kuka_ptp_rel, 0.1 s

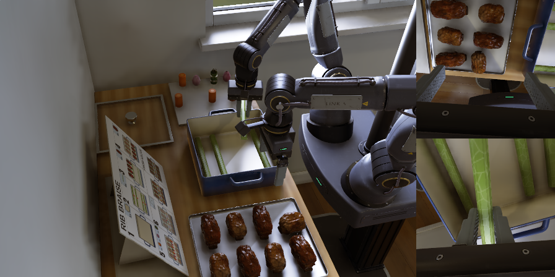R joints 6 14 20 118 -30 57 -45, 368 -189 1001, 0 -1 -100, 97 -24 0, 19. L joints -16 11 2 94 -20 83 23, 408 180 1142, 0 0 -100, 0 -100 0, 110. Torso joints 537. Base. Camera 729 889 1946, -16 -71 -68, -98 22 0

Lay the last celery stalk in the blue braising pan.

R: PTP_REL {A1 -2.56, A2 2.18, A3 1.29, A4 0.02, A5 -0.73, A6 -0.23, A7 1.26}
R: GRIP(14.6)
